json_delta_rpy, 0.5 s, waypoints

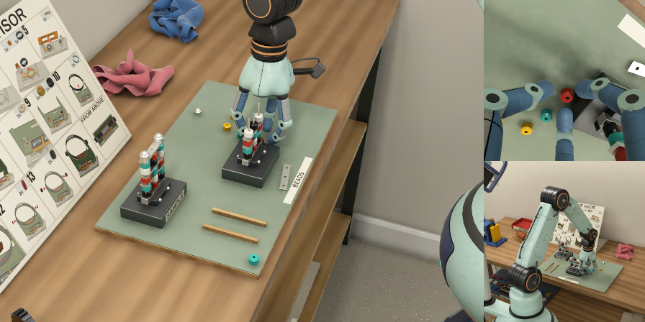R 420 -69 38, -2 7 -100, -3 100 7, 27, tips 0 -21 146, 19 11 146, -19 11 147. Base. Camera 112 955 815, 25 -74 -62, -94 -35 4

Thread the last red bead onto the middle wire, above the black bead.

{"arm": {"position": {"x": -34.7, "y": -11.2, "z": -3.0}, "rotation": {"roll": -0.4, "pitch": 0.0, "yaw": 0.0}, "thumb": {"thumb_x": 0.0, "thumb_y": -0.3, "thumb_z": 0.0}, "index": {"index_x": 0.1, "index_y": 0.6, "index_z": 0.0}, "middle": {"middle_x": 0.2, "middle_y": 0.0, "middle_z": 0.0}}, "base": {"forward": -0.1, "left": 0.0, "turn_left": 0.0}}
